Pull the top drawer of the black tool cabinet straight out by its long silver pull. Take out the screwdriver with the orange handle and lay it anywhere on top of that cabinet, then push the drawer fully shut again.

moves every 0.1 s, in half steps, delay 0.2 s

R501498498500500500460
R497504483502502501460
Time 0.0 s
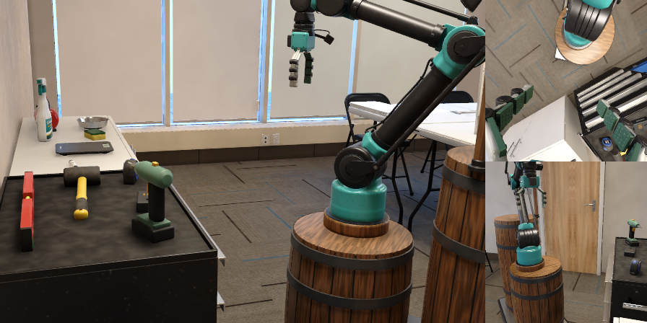C515 R545552676500600500455500411116

R490514462502504504460
R485522444504508505500
R482526431503510507500
R479530425503510507460
R479530425503510507460
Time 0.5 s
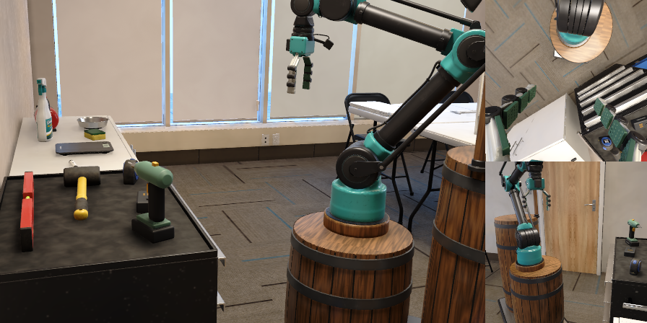C515 R542557665497600504450502413097

R481530426501510506460
R481530426500508507460
R479530422502508508464
R479530422503510507500
R478530419501512506500
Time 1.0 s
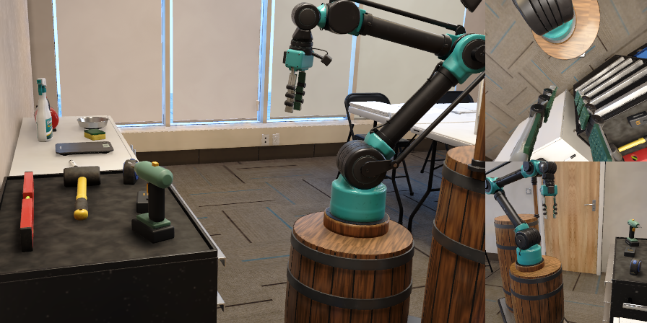C515 R537565647493599508444503418032

R477534414503512507500
R473536409503512507500
R472540400503512507500
R470542392504514508500
R469544386503516509500
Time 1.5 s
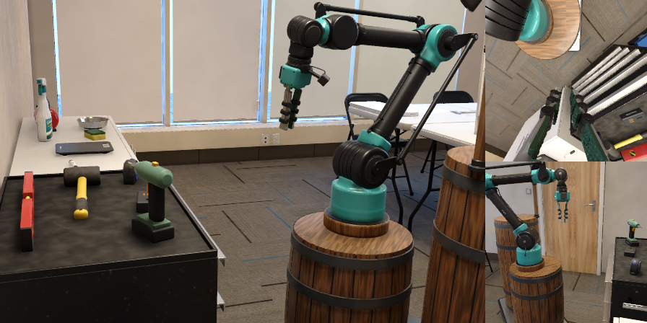C515 R531574624488598514435503424018

R468546385503516509500
R468546385504514508500
R468546385504514508500
R469546386504516508500
R469546386504516508500
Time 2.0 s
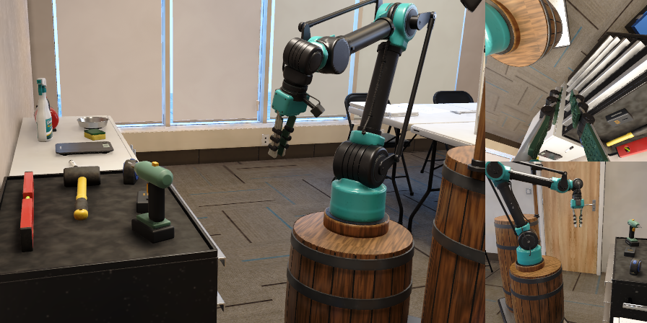C515 R521588591481595524424501436018

R469544386504516508500
R471544387504514508500
R471544387505514506500
R470544389506516509500
R470546389506516509500
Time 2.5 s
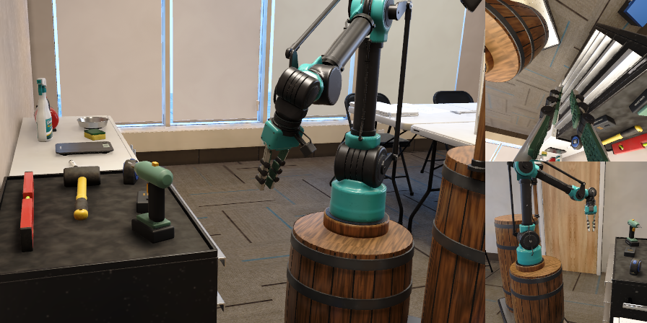C515 R514600563478592532416499446018

R473544389504514508500
R472542393504514508500
R475540400504514508500
R477534414504512508500
R483526433504508505500
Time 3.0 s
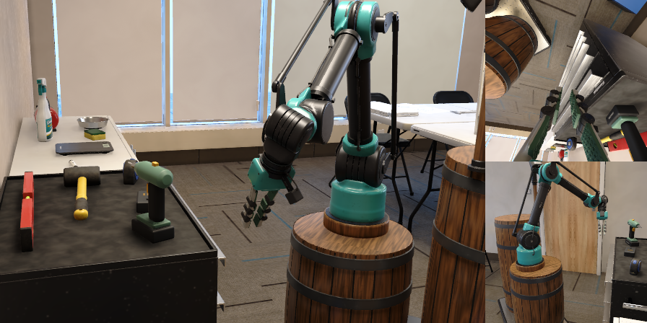C515 R505613533477588541409495459018

R490516459501506503500
R497504483499502502500
R501498498
hold
hold
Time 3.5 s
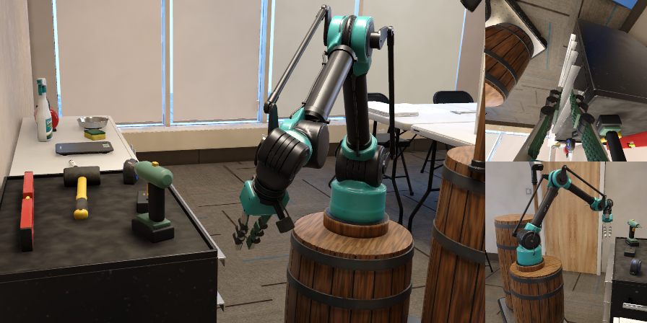C515 R502618520476586545407493465018

hold
hold
R502494504
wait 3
R488516504
R474536506
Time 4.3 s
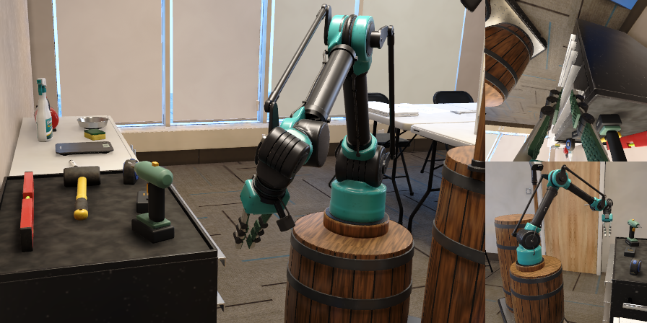C515 R502618520476586544407492464018

R467548509
R469548513
R476542520
R485536526
R489530526
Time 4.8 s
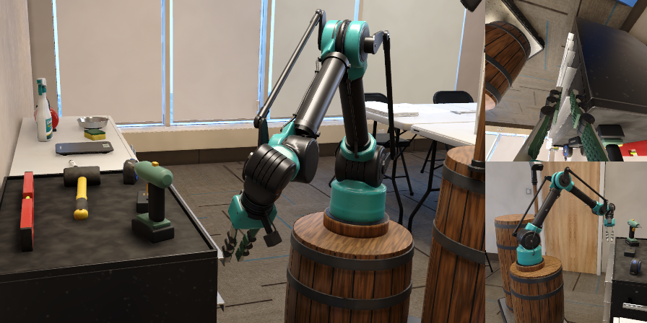C515 R495628522476586544407493464018

R491526523
R495514514
R498504506
R499500504500500500482
R501498503
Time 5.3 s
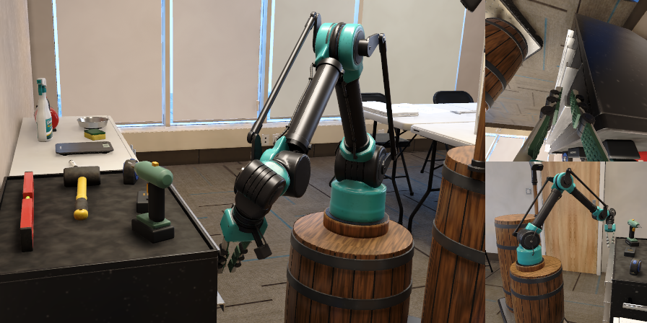C515 R492636527476586544407492464018

hold
hold
hold
hold
hold
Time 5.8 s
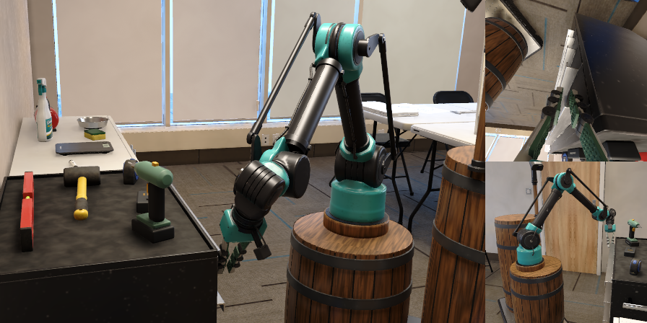C515 R492636528476586544407493464005

hold
R509496504501500503500
R525496510
R545496516
R565496523
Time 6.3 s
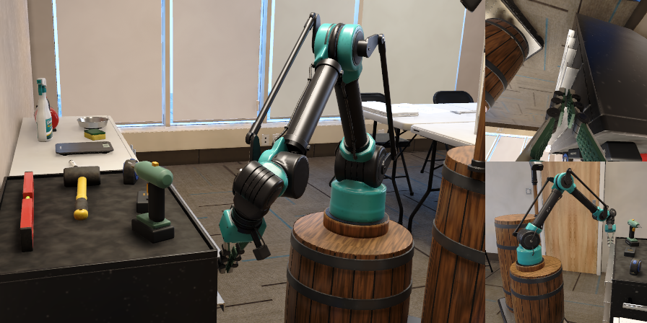C515 R492636528477586545407493465005

R580496529
R594496533
R604496536
R609496536
R609496536
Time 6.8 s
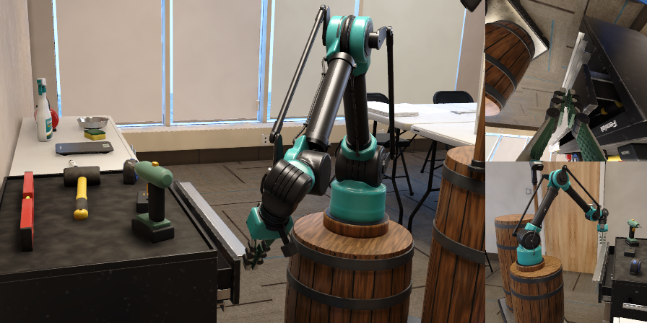C515 R508636533477586545407493465005

R606496537
R601496533
R590496531
R573496524
R554496518
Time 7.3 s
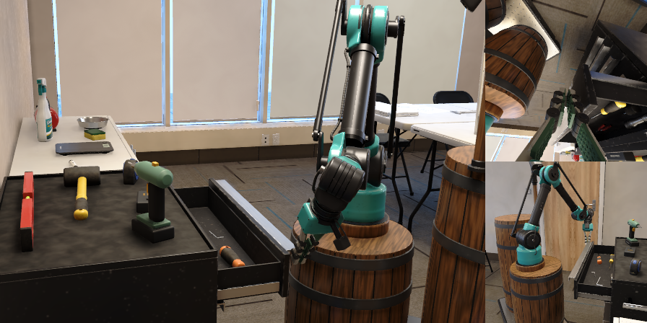C515 R536636543477586545407493465005

R532496510
R514496505
hold
hold
R502498501500500500500
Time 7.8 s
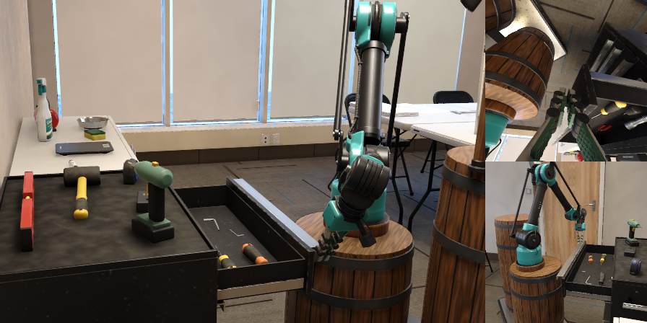C515 R549636547477586545407493465005

hold
hold
hold
R502498501499498502512
hold
hold
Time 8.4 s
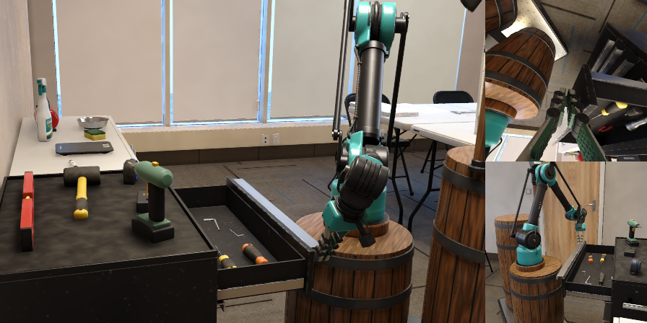C515 R549636547478587545406495465004

hold
hold
hold
R502490497501500503500
R508472488
R511450481499500502500
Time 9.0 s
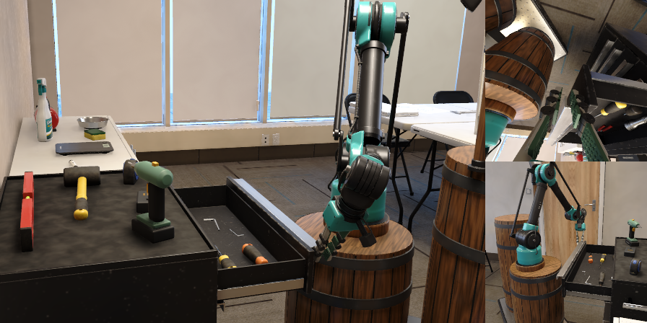C515 R549636547477587545407494464018

R513418475496498499500
R503496502500500500500
hold
hold
hold
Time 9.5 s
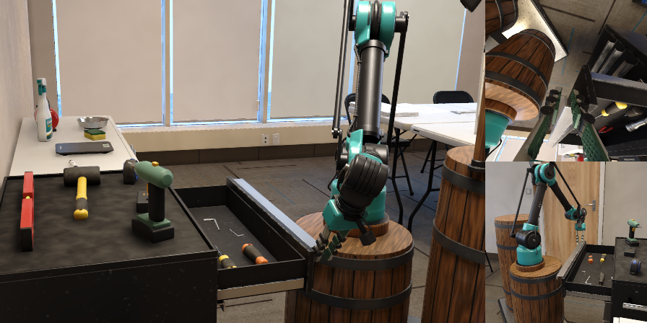C515 R549636547479587544406495465018

R501494498
R501496498
R501498498
hold
R509490484
R516480467
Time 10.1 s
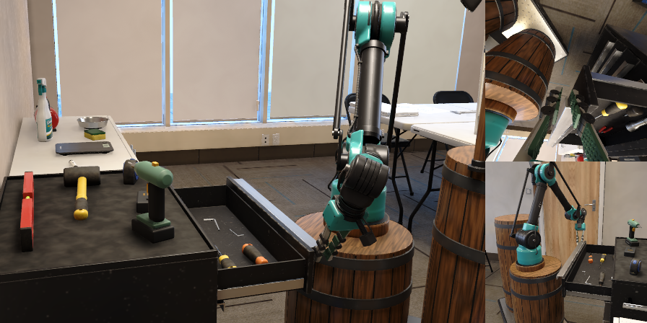C515 R549636547478587544406494465018

R516460463496498499500
R512438472491498496538
R503420492484498491500
R488412514479496488500
R462432541476494488500
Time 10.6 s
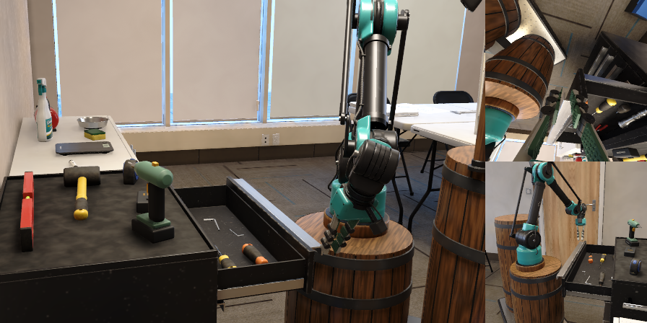C515 R552623539480590538407495464018

R435462562476494488500
R419484571478496490500
R417490574482496490500
R416492576483496493500
R414494575481496492500
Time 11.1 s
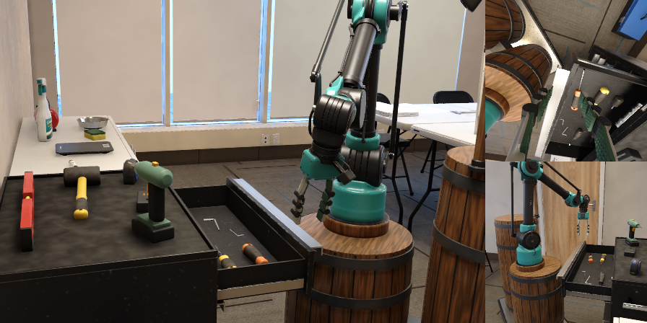C515 R537614552489597520408498461056

R417500574481496492500
R419508571483496493500
R436538558486496495500
R454570541492498497500
R475574522
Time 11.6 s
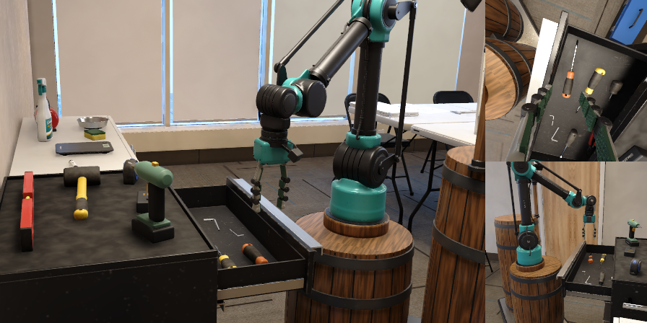C515 R514617572499600501409499458056

R493560507
R502532501
R502510501
R502498501
hold
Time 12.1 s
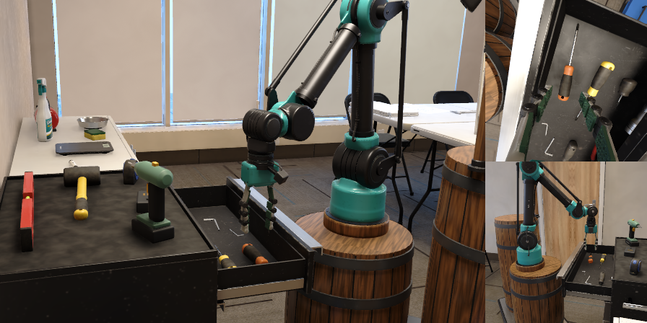C515 R510630575499600501410499457056

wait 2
R497526501500498500500
R494554501500496500500
R493570503
R496572502500498500500
R499558502
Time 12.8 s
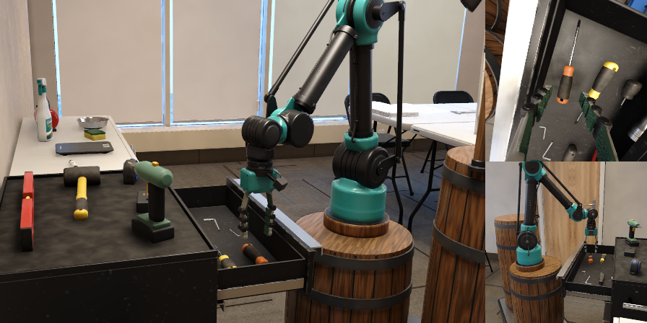C515 R510636575499600501410499456056

R502538501
R502518501
hold
hold
R502496501500500500460
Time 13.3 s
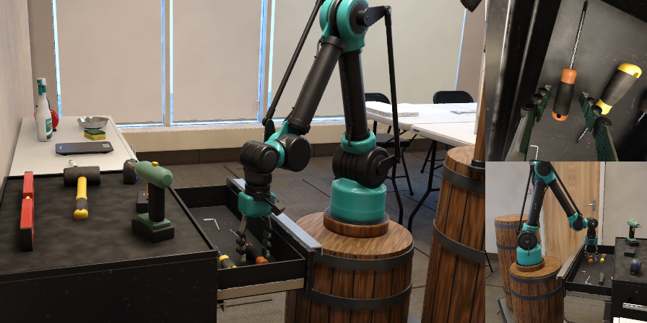C515 R509650575499600501411499455056

R502496501500500500460
R502498501500500500460
hold
hold
R500496500499500502460
R500496500499500502460
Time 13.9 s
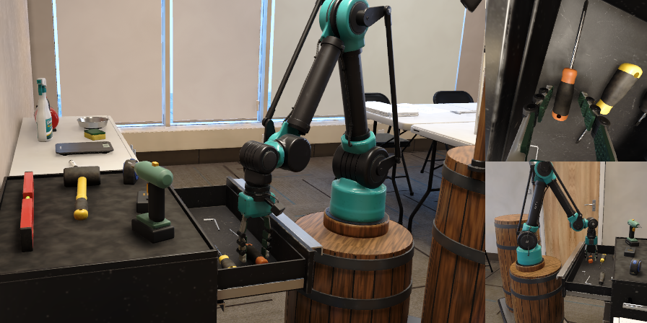C515 R509650575499600501411499455042

R502498501500500500490
R502496501500500500490
R500478507500500500490
R497456515
R494434520
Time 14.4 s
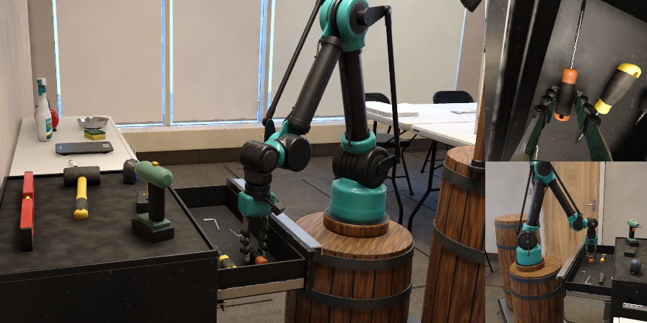C515 R509648576499600501411499455032

R488416521
R485402519
R479394517
R475394515
R478402511
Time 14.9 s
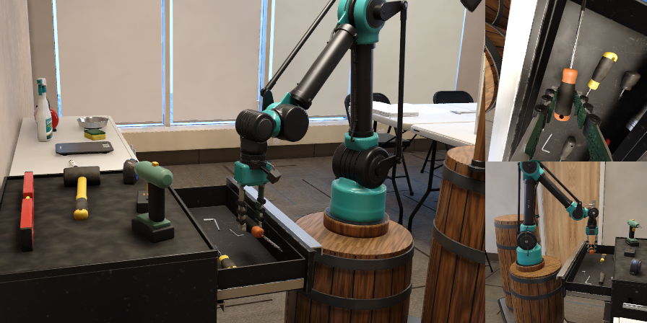C515 R505628580499600501411499455032

R483424510
R490446508
R495472504
hold
R500498500
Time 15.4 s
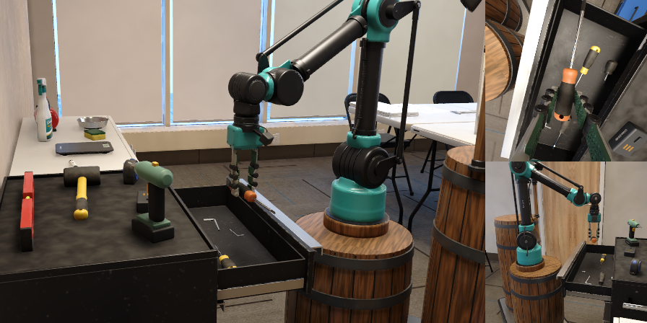C515 R501608583499600501411499455032

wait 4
R501498498
hold
hold
hold
R482488512498506499500
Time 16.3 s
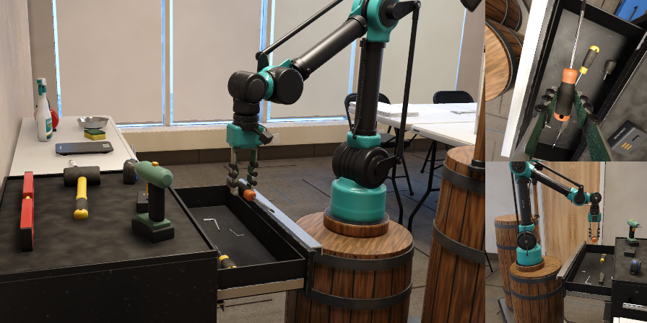C515 R500608583499600501411499455032

R458478522498516499500
R430470534500526500500
R408468546502532501500
R394478551499536502500
R390488553499538502500
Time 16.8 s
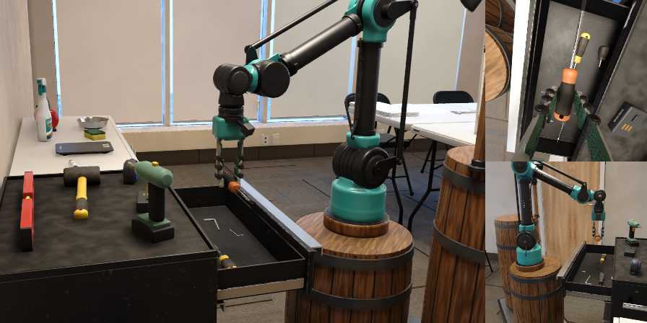C515 R486602590500600500404500472032

R388494556502540501500
R388494556502540501500
R389496555501540503500
R389496555501540503500
R389498555502538501500
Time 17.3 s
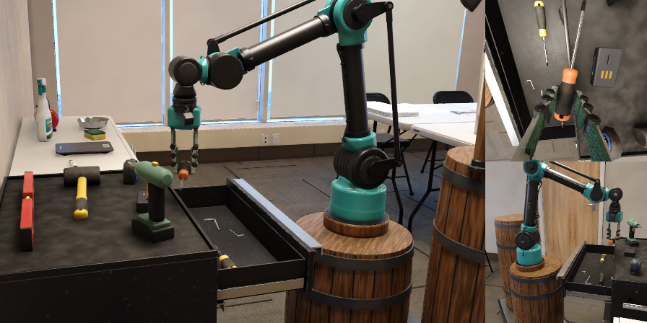C515 R458601603500600499400500505032

R393504552502536501500
R412524543501532503500
R437548532501524503500
R468558514
R491556503
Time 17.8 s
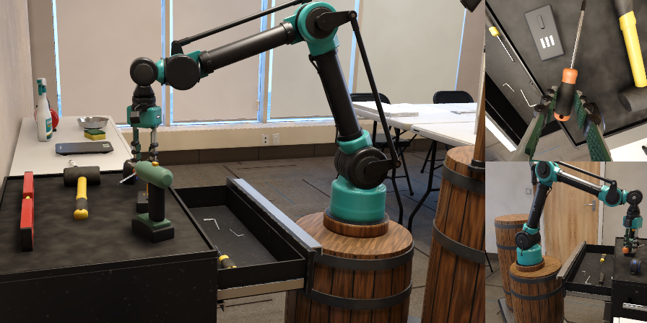C515 R431605617500600500407500537032

R502542501
R502526501500500500524
R503510499
R503500499
hold
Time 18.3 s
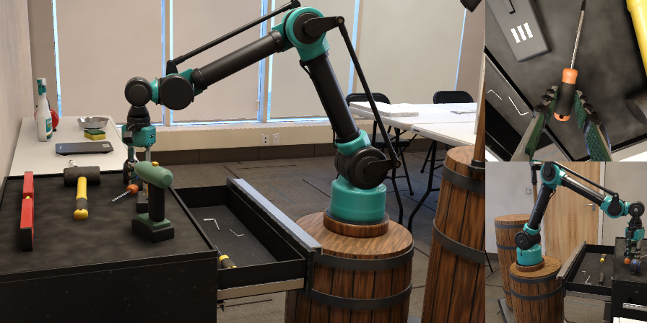C515 R428617618499600500408499539032

hold
hold
hold
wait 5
R503472502
R508446503499500502500
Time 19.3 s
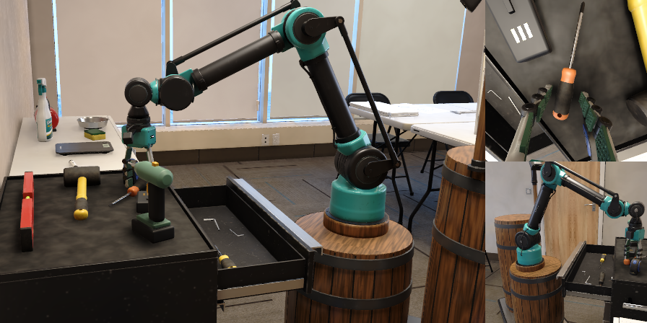C515 R428617618499600500408499539056

R523424513498500503500
R541416526497502505500
R572442547494502505500
R598478563493500507500
R608498572490502508500
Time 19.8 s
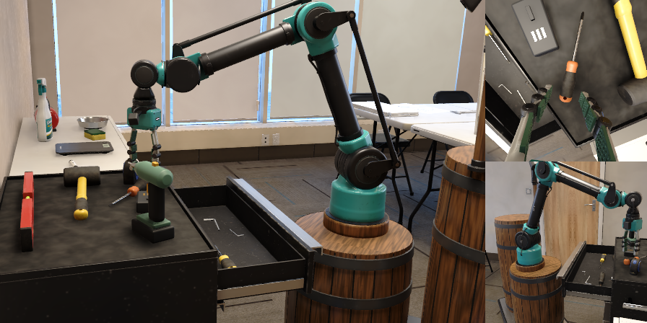C515 R433603621498600499408498540056

R609504571489502509460
R609508571488502511460
R609512571488502511460
R606514571488502511500
R605516570488502511500
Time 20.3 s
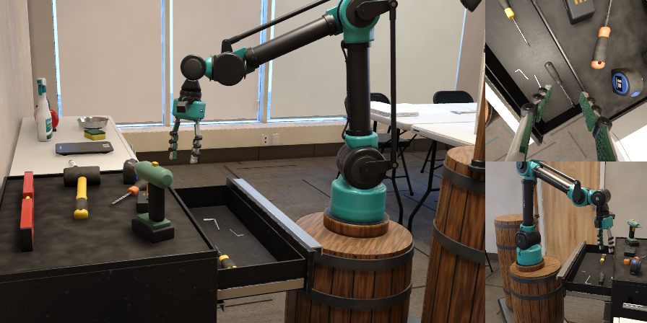C515 R461602639489599489409494541056

R605518570488502511460
R606520568488502511466
R604520567486502510500
R600518567486502510500
R595518563489502509500
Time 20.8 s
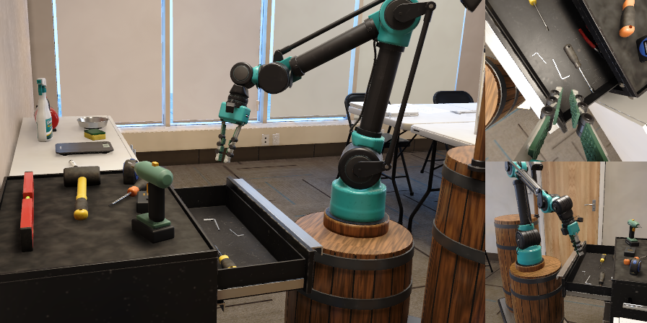C515 R490607658477594476411490544016

R590520560490502508500
R577538554491502506500
R561566545494502505500
R532582527496500502500
R502588508
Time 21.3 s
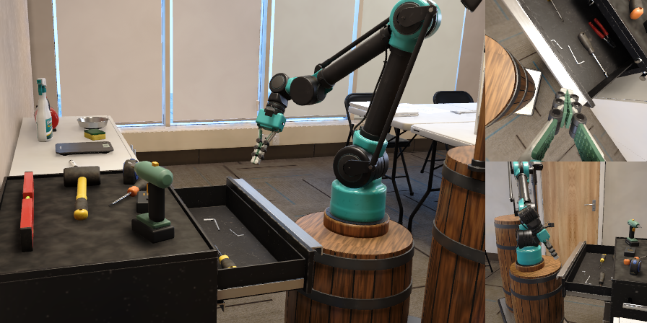C515 R515614675466587464413486548000

R475566495
R459530486
R448506481
R437500478500500500500
R419496473
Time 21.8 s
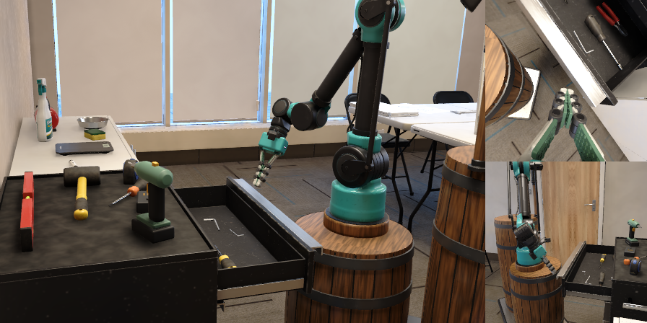C515 R512633676465586463413486548000

R397496465
R385496462
R384494461
R385494462
R385494462
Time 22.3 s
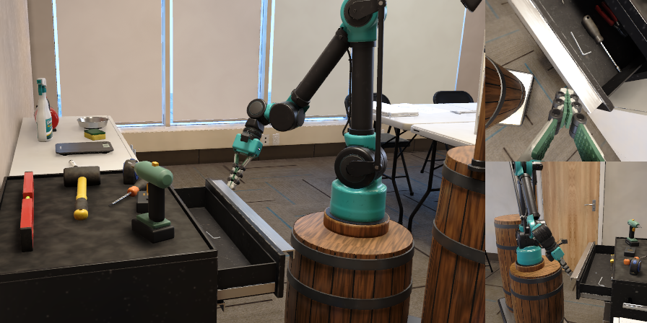C515 R491633669466587463413486548000

R394496463
R410496469
R435496477
R459496486
R474496492
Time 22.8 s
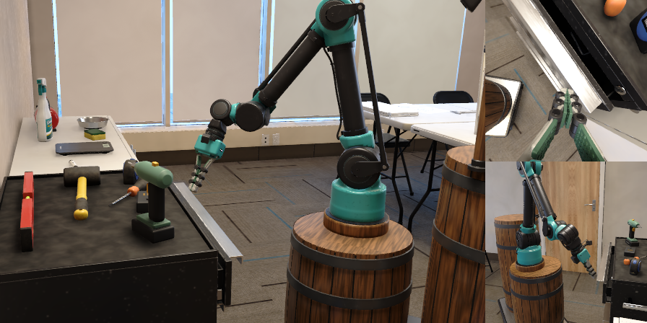C515 R460632658466587463413486548000

R480496494
R489496495
R495498497
hold
hold
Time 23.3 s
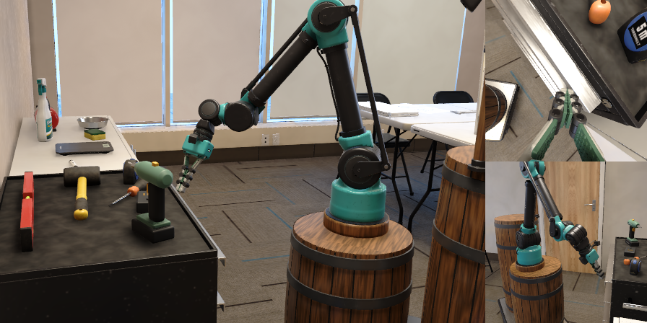C515 R454632657466586463413486548000

R515490503
R536478511499500502540
R561454520499500502540
R572432523500500500540
R568418521500500500540
R556414517500500500540
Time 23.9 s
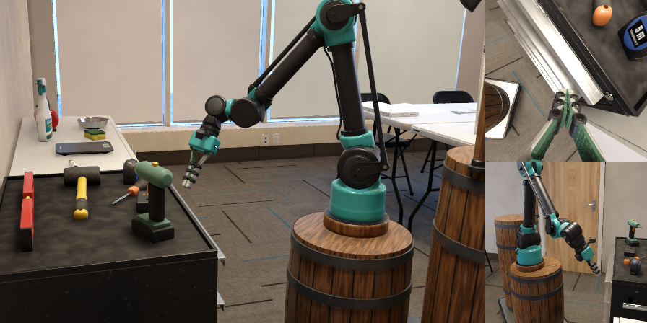C515 R461627659465586463413486548000

R541428511500500500540
R529450508500500500540
R515474503500500500540
R506490499500500500540
R501498498500500500540
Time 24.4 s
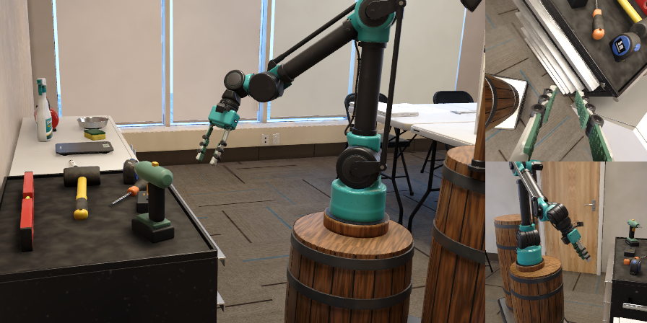C515 R475608663465586463413486548046

R500498500500500500540
R500498500500500500528
hold
hold
R499500497
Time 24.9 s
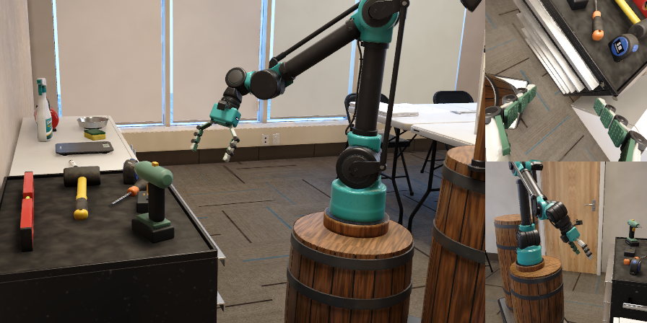C515 R475607664465586463413486548116

hold
hold
hold
hold
hold
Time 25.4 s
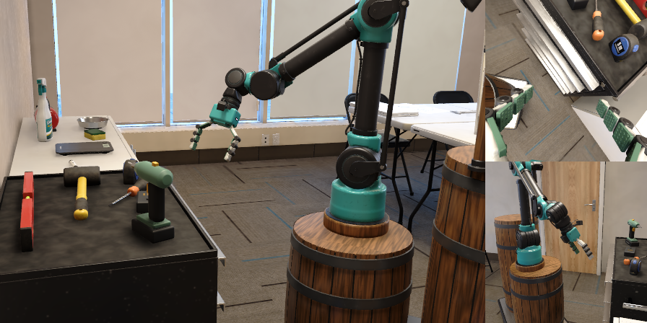C515 R475608663466586463413486548116

hold
hold
hold
hold
hold
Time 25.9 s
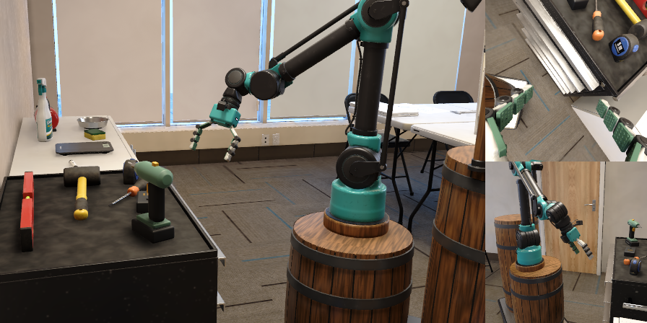C515 R475608663466586463413486548116

done
